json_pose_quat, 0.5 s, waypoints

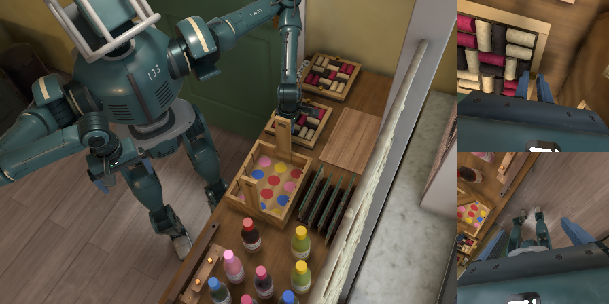R 333 -115 352, 0 0 -100, 0 -100 0, 110. L 217 413 45, -2 1 -100, 58 -82 -2, 17. Base. Camera 968 6 1221, -55 13 -82, 42 90 -13
{"right": {"position": [0.333, -0.115, 0.352], "rotation": [0.000, -1.000, 0.000, 0.000], "gripper": 0.110}, "left": {"position": [0.217, 0.413, 0.045], "rotation": [0.008, -0.953, -0.303, 0.008], "gripper": 0.017}, "base": [0.000, 0.000, 0.000]}

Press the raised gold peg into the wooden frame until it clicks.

{"left": {"position": [0.217, 0.413, 0.052], "gripper": 0.018}}
